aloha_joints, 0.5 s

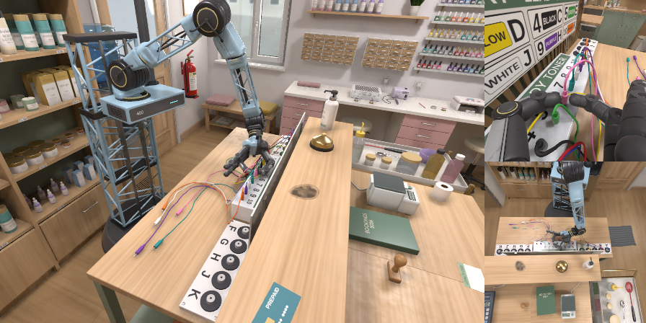R joints -12 55 15 110 -98 73 -110, 748 35 96, 51 -75 -43, -82 -57 1, 12, tips 0 -19 158, 30 119 162, 0 17 160, -30 119 161. Torso joints 593. Camera 1168 -727 682, -46 72 -52, 83 56 4
[-0.205, 0.954, 0.256, 1.922, -1.718, 1.275, -1.917, 0.08, 0.000, -0.019, 0.158, 0.030, 0.119, 0.162, 0.000, 0.017, 0.160, -0.030, 0.119, 0.161, 0.593]

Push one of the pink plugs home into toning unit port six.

[-0.180, 0.928, 0.265, 1.930, -1.712, 1.234, -1.941, 0.10, 0.000, -0.021, 0.158, 0.030, 0.126, 0.157, 0.000, 0.018, 0.160, -0.030, 0.125, 0.157, 0.593]
